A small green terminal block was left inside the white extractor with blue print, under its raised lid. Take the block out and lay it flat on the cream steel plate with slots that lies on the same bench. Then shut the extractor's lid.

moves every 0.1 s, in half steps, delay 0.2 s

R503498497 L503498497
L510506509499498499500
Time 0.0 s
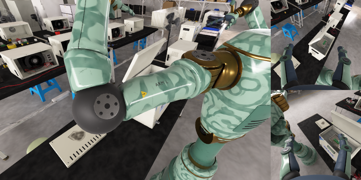C538 R593535415418545465463503593083t500451596i500549597e659561400 L485520369510551586599488496083t500550596i500451597e486543287

L523518528496494499500
L535528545493490499500
L544534556490488499500
L550542564489484498500
L556548569486480498500
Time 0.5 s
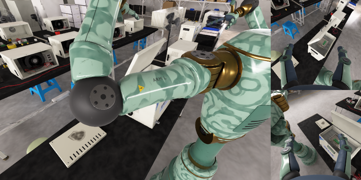C538 R593535415418545465463503593083t500451596i500549597e659561400 L490525377506554584599487502083t500550596i500451597e485541290

L559554569484478499500
L560558567486476498500
L560560565486474498500e474552667
L561562560486472498500e497552672
L564566557487472499500
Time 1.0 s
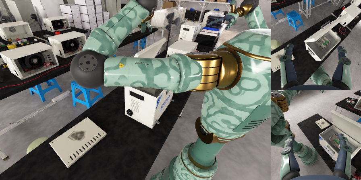C538 R593535415418545465463503593083t500450596i500549597e659561400 L505540396491566575597487523083t500550596i500451597e475541315

L565568553489472501500
L564572549489472501500e542518612
L562576545487472502500e542502594
L558578544489472501500e546498584
R500500497 L556580545490474502500e553496579
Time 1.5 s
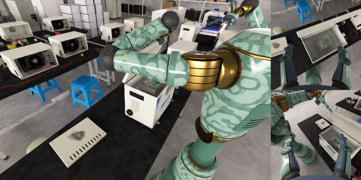C538 R593535416418545465463503593083t500450596i500549597e660561400 L521560411473574562587491549083t500550596i500451597e480552354

L554582545492474500500e556494572
L551584543493474502500e559492566
L548586543496474502500e563492562
L544586544496476502500e570504557
L538586545496478502500e572524548
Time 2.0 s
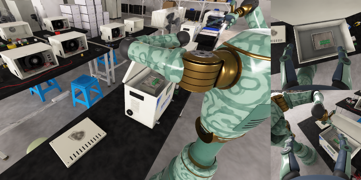C538 R593535416418545465463503593083t500450596i500549597e660561400 L535583424458578547572497569083t500550596i500451597e494550375

L532588545499480501500e570540539
L522586541500482500500
L513578536500486500500
L503568530500490500500
L494560524
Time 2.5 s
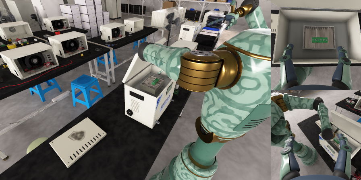C538 R594535416418545465463503593083t500450596i500549597e660561400 L544606436449578536557500582083t500550596i500451597e513557387

L490550520
L487540515
L486528509500500500500
L488518505
L492510500
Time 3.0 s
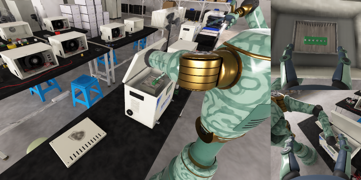C538 R594535416418545465463503593083t500450596i500549597e660561400 L543621443448578534555500584083t500550596i500451597e520565388

hold
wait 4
L497496495
hold
hold
hold
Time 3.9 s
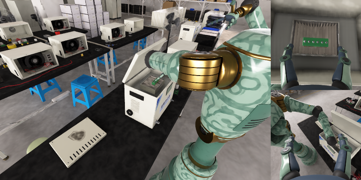C538 R594535416418545465463503593083t500450596i500549597e660561400 L541623443448578534555500584083t500550596i500451597e521566388

L492510500
L486522504t500498501i500502501
L486528504t500499500i500501500
L486526504t500499500i500501500
L487524502t500494502i500510503
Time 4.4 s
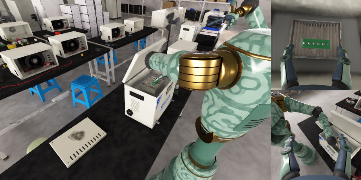C538 R594535416418545465463503593083t500450596i500549597e660561400 L540626444448578534555500584083t500549597i500451597e521568387

L490522502t500499500i500501500
L492518503t500494501i500509502
L493514502t500487502i500520502
L494508497t500498500i500503500
Lt500506498i500491497
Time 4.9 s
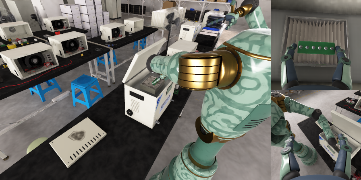C538 R594535416418545465463503593083t500450596i500549597e660561400 L537632446448578534554500584073t500543598i500459599e523571387

Lt500507498i500490497
Lt500503499i500498498
Lt500499499i500503499
Lt500498500
Li500505500
Li500505500
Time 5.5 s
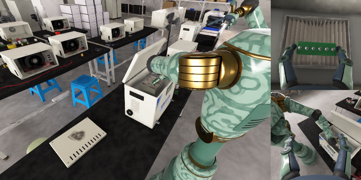C538 R594535416418545465462503593083t500450596i500549597e660561400 L537633446448578534555500584077t500546596i500458597e523572387

Li500505500
Li500505500
Li500505500
Li500505500
Lt500490502i500511501
Lt500481502i500522498
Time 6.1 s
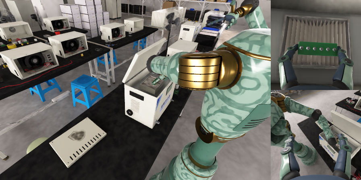C538 R594535416418545465463503593083t500450596i500549597e660561400 L537633446448578534554500584071t500546596i500464597e523572387

Lt500474501i500532494
Li500533494
Lt500476500i500535492
hold
Lt500477500i500534493
hold
L498496496
L501482490
